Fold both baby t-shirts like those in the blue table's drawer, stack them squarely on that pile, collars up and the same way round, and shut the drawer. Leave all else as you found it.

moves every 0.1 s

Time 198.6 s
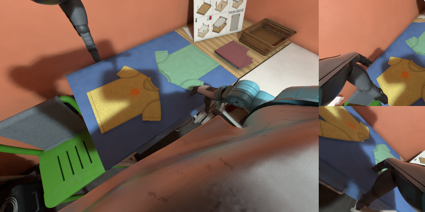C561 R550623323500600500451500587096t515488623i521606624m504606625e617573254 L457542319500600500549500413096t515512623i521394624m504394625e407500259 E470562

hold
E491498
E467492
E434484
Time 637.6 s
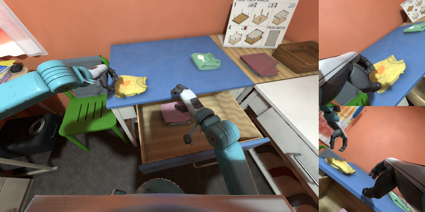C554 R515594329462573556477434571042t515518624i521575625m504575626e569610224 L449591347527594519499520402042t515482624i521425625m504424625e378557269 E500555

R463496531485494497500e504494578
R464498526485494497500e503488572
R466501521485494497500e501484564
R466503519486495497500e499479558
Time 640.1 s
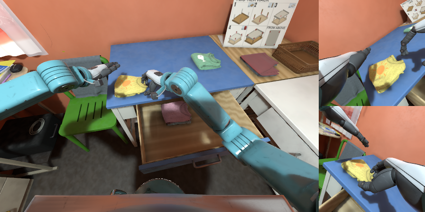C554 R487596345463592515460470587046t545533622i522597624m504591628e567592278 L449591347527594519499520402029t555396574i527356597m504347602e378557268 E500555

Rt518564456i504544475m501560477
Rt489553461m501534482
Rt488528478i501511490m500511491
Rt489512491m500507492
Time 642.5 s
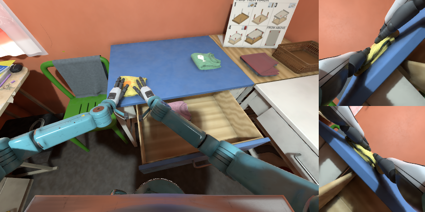C554 R479625356480586547466448579028t556604574i526641600m504653602e555599269 L448625356501586551499551414030t555396574i527356597m504347602e390580266 E500555

hold
R500500500
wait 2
R500502500499500500500 L500501500
R500503500 L500503500499500500500
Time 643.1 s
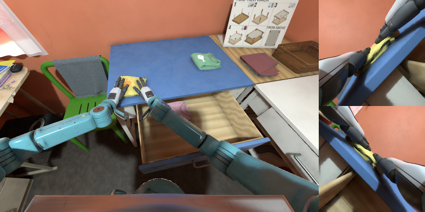C554 R480626356480586547466449579028t556604574i526641600m504653602e555599269 L448625356501586551499551414030t555396574i527356597m504347602e390580266 E500555

R500504500498500499500 L500504499498500500500
R500504499i501503496 L500504499498500500500e500497503
Ri501504495
Ri501504494
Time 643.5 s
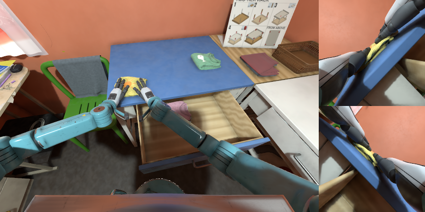C554 R480627356481587546466450580029t556604574i527642598m504653602e555599269 L448627356501587550499550413030t555396574i527356597m504346602e390579267 E500555

Rt500500501i501504494
Ri501503494
Ri500503494
Rt501499501i500503494
Rt500500501i500502496
Ri500501498
Rt501499500i500501499
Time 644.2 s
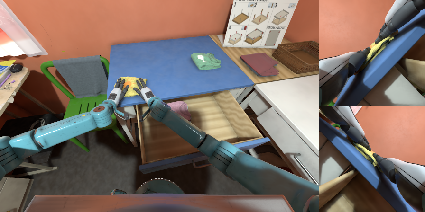C554 R480627356481587546466450580030t556604575i527644597m504653602e555599269 L448627355501587550499550413030t555396574i527356597m504346602e390579266 E500555

Rt501500500
Rt500500499
Rt499500500
Rt499500500
R500497500 L500497500
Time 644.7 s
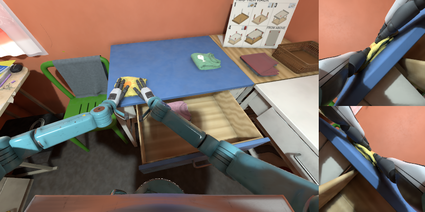C554 R480627356481587546466450580030t555604574i527645595m504653602e555599269 L448627355501587550499550413030t555396574i527356597m504346602e390579266 E500555

R500487500e505496507 L500487500
R500477500e506494509 L500477500
R501473501 L500473500
R500472500498499500500 L500472499498500499500
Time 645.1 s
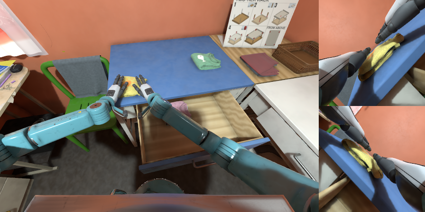C554 R480619356481587546466450580031t555604574i527645595m504653602e556597272 L448619355501587550499550413030t555396574i527356597m504347602e388576267 E500555

R499471498492499502500 L499471495493501496500
R497470496487498503500 L499470491489502493500
R497470496485497503500 L499470488488503491500
R497470496484497503500 L499470488488503490500
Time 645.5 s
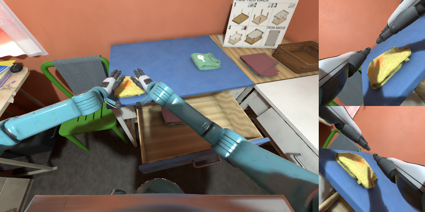C554 R479609355477591534465460585031t555604574i527645595m504653602e557592278 L447609352508591540500540408030t555396574i527356597m504347602e383568268 E500555

R497470495484497504500 L499470488487503490500e485472500
R496473495486497504500 L499474490488503491500
R498484497492498502500 L499485494493502495500
L500495497
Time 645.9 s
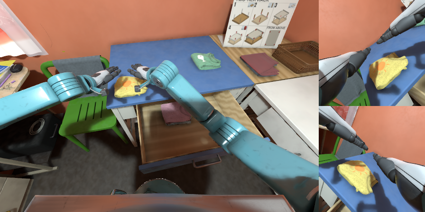C554 R477597352471595513463476590031t555604574i527645595m504653602e555587284 L448597347521595524500524403030t555396574i527356597m504347602e378559268 E500555

hold
L500500500
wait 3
R500501501 L500501501
hold
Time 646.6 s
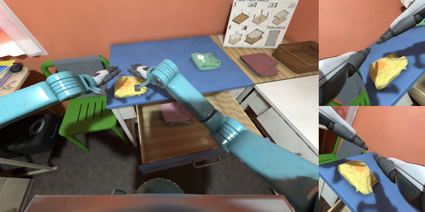C554 R477597352472595513463476590031t555604574i527645595m504653602e555586284 L447597347521595524500524403030t555396574i527356597m504347602e378559268 E500555

R500500501
hold
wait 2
Lt506504502i499503503m500501501
Lt521524515i497512513m500509508
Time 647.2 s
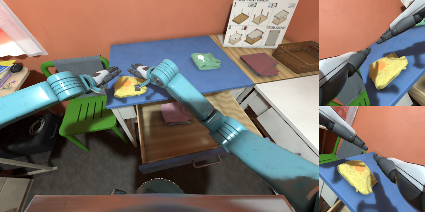C554 R477597352472595513463476590031t555604574i527645595m504653602e555586285 L447597347521595523500524403030t559399576i526358599m504348603e378559268 E500555

Lt519553533i496524520m500525517
Lt492579545i495532522m500532518
Lt447590535m500531513
Lt447565518i499513506m500521507
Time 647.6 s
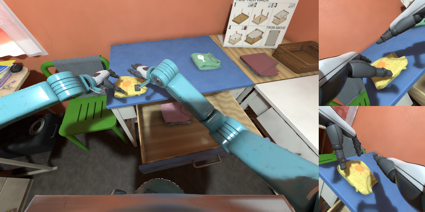C554 R477597352472595513463476590031t555604574i527645595m504653602e555586285 L447597347521595524500524403086t544489626i521392623m505384624e378559268 E500555

Lt464536501m500513502
Lt487515497
Lt491506498
Rt506497502i500497503m500499501
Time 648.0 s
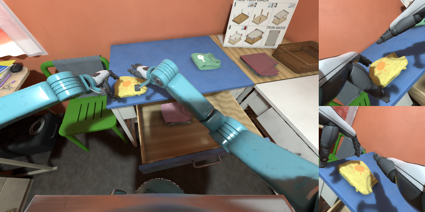C554 R477597352472595513463476590031t555604574i527645595m504653602e555586285 L447597347521595523500524403096t518512623i522394624m505393625e378559268 E500555

Rt521476515i498487513m500491508
Rt519447534i496474522m500476518
Rt492421544i495467523m500471518
Rt447410535i497476515m500468513
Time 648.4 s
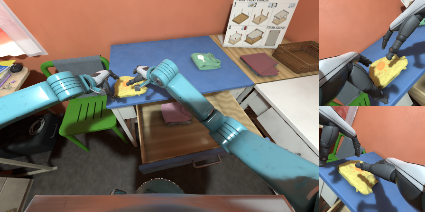C554 R477597352472595513463476590066t568540615i522615620m504626620e555586285 L447597347521595524500524403096t516512623i522394624m505393625e378559268 E500555

Rt447435517i498485507m500475507
Rt464465502
Rt487485497
Rt491494498
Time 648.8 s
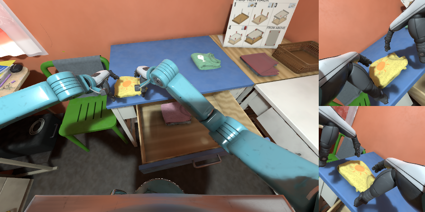C554 R477597352472595513463476590096t521489624i521605624m504606625e555586285 L447597347521595524500524403096t516512623i522394624m505393625e378559268 E500555

hold
Rt496501500i500497501m500499500 Lt499495501i500501500m500502500
R499502500t499504501i500496501m500495500 L500502500i500502501
R497504500t500505501i500495501m500494500 L499504501t500489503i499505502m500505501
